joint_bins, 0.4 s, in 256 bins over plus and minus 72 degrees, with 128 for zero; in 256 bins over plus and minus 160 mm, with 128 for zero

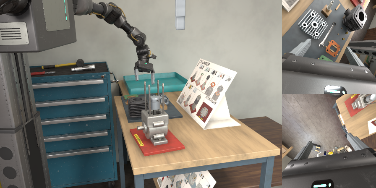R joints 128 25 -128 83 -75 36 141, 585 -293 498, 0 0 -100, 0 100 0, 110. L joints 73 72 -122 69 -31 46 -128, 398 555 140, 10 -59 -80, -75 -58 33, 110. Torso joints 916. Base. Camera 567 -980 518, -12 95 -29, 99 12 -4

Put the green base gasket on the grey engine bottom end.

128 128 128 128 128 128 128 255 120 135 131 127 131 127 95 255 128 128 128 128
